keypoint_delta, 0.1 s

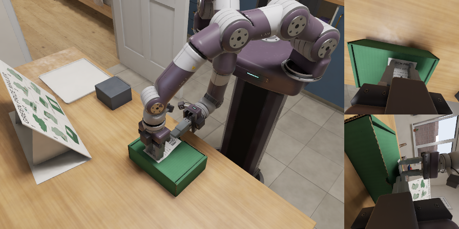R 31 705 653, -67 15 -72, -10 -99 -11, 2. L -37 711 580, 0 100 0, -74 0 68, 38. Base. Camera 1617, 2 68 73, 100 -3 0

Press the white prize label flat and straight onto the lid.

R501499502501514500498485497 L500506500498500503505500497 B500500500
